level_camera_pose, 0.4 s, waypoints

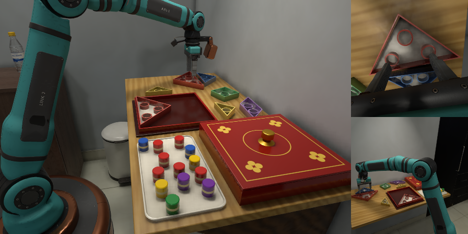R 76 306 1069, 0 100 -1, -21 1 98, 80. Camera 366, 0 46 89, 100 0 0
R519577517500600499479501598080

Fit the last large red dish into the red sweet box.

R519586517500600500479500598080
